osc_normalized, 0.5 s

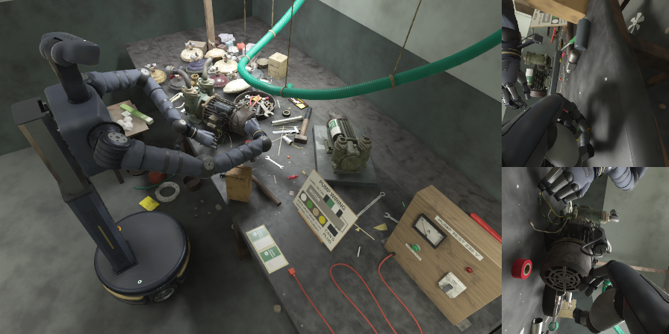R 737 -103 894, 74 49 -46, -43 87 24, 26, tips 15 26 125, 24 67 125, 6 67 126, -10 41 66, -21 39 59. L 544 22 761, 54 18 -82, -41 91 -7, 0, tips 17 -37 106, 19 -53 108, 7 -44 67, -10 -41 60, -21 -41 54. Base. Camera 33 -1117 1932, 37 57 -73, 83 -55 0

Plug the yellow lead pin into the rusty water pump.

[0.000, 0.000, 0.000, 0.000, 0.000, 0.000, 0.46, 0.000, 0.000, 0.000, 0.000, 0.000, 0.000, 0.000, 0.000, 0.000, 0.000, 0.000, 0.000, 0.000, 0.000, 0.000, -0.021, -0.008, -0.014, -0.199, 0.445, -0.036, 1.00, 0.000, 0.000, 0.000, -0.001, -0.006, 0.004, 0.000, 0.001, 0.006, 0.001, 0.004, 0.008, 0.000, 0.000, 0.000, 0.000, 0.000, 0.000]
